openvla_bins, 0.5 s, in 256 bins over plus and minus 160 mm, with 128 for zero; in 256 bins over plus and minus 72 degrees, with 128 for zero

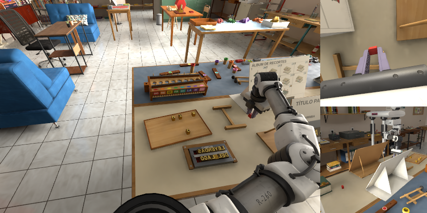R 482 39 713, 22 66 72, 30 66 -69, 19. Base. Head -8 43. Camera 598, 0 -73 -69

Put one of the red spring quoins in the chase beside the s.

27 149 100 128 132 132 0 128 128 128 128 128
